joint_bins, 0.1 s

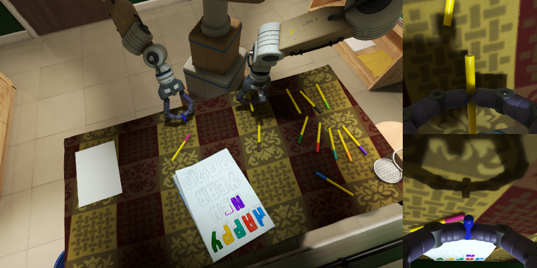R joints 51 -1 -81 60 -34 -27 -26, 434 90 45, 30 51 -81, -84 54 3, 4, tips 0 -12 130, 0 9 131. L joints 75 45 -116 117 -58 -27 -77, 264 281 43, 2 -3 -100, 59 -81 4, 2, tips 0 10 130, 0 -8 131. Torso joints 554. Camera 753 387 734, -37 -27 -89, -48 88 -6

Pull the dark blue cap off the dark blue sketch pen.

125 124 125 117 135 134 123 0 128 128 127 128 128 127 122 126 127 120 135 126 120 1 128 128 128 128 128 128 128
